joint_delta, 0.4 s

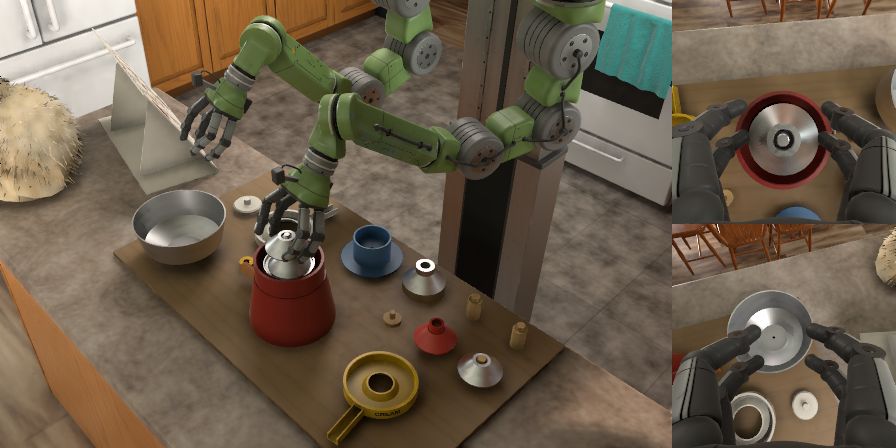R joints 7 -17 74 79 134 119 -124, 585 -285 250, 62 -18 -76, -27 -96 1, 45, tips 18 -30 146, 18 31 147, -18 31 146, -18 -30 147. L joints -20 -3 73 54 137 109 -115, 632 31 206, 56 -7 -83, -13 -99 -1, 74, tips 18 45 147, 18 -45 147, -18 -46 146, -18 46 146. Torso joints 794. Base. Camera 1249 840 1057, -53 -57 -63, -72 69 -1

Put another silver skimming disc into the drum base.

R500500500500500500500499i500500500m500500501r500500501 L500487482512513473515501t500499500i500500500m500507500r500493501 B500500500
